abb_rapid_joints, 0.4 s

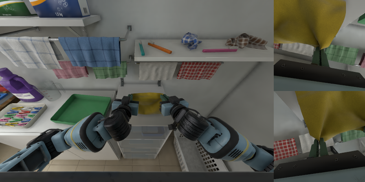R joints 52 42 -54 138 -5 -74 60, 489 -143 1040, 93 19 -32, -21 98 0, 6. L joints 62 22 -68 128 -14 -90 64, 490 36 1037, 94 -14 -32, 15 99 1, 2. Torso joints 472. Base. Head 0 43. Camera 152 0 1397, 73 0 -68, 0 -100 0
T_ROB_R: MoveAbsJ [51.7,42.5,-53.5,137.9,-4.6,-74.5,59.7], vmax, fine, tool0;
T_ROB_R: g_MoveTo 6.4;
T_ROB_L: MoveAbsJ [62.0,22.0,-68.3,127.8,-14.4,-90.3,63.6], vmax, fine, tool0;
T_ROB_L: g_MoveTo 2.3;
Set_torso [472.3];
Set_base [0.0,0.0,0.0];
Set_head [0.0,43.1];

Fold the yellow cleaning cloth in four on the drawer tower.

T_ROB_R: MoveAbsJ [48.5,43.2,-55.0,141.2,-4.5,-78.2,60.0], vmax, fine, tool0;
T_ROB_R: g_MoveTo 6.6;
T_ROB_L: MoveAbsJ [59.3,21.7,-70.3,130.5,-14.0,-94.5,63.8], vmax, fine, tool0;
T_ROB_L: g_MoveTo 0.0;
Set_base [-0.2,0.0,0.0];
